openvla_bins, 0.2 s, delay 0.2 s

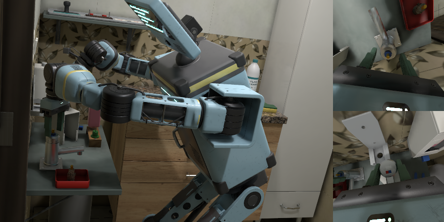R -432 -91 1621, -70 71 6, -26 -33 91, 41. L -399 68 1419, -14 95 30, -34 24 -91, 60. Base. Camera 1441, 14 -94 -30

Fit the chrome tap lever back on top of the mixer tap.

128 129 126 128 128 128 72 140 125 120 135 81 101 140 128 128 128
